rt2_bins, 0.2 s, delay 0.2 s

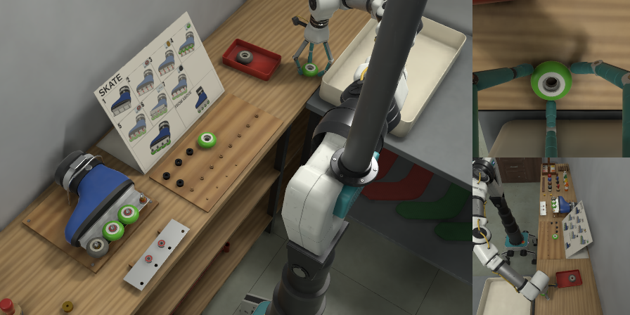R 382 -737 17, 0 0 -100, -51 -86 0, 60, tips 0 -35 200, 32 18 199, -32 18 199. Base. Camera -178 689 1487, 30 -52 -80, -84 -55 4

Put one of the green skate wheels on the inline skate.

0 128 128 128 128 128 128 199 128 129 127 124 126 127 132 126 127 128 128 128
